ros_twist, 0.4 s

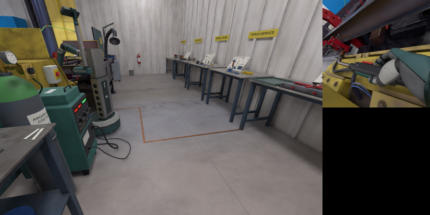R 777 42 905, 70 61 -37, 46 -79 -42, 35, tips 14 24 124, 21 73 126, 4 74 126. Base. Camera -1426 1718 1296, 21 -89 -41, -97 -22 0

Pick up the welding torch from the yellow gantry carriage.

twist: {linear: {x: -0.072, y: -0.015, z: 0.101}, angular: {x: 0.13, y: -0.39, z: -0.07}}
gripper: {position: 0.020}
thumb: {thumb_x: 0.000, thumb_y: 0.000, thumb_z: 0.000}
index: {index_x: 0.000, index_y: 0.000, index_z: 0.000}
middle: {middle_x: 0.000, middle_y: 0.000, middle_z: 0.000}
cmd_vel: {linear: {x: 0.000, y: 0.000}, angular: {z: 0.000}}
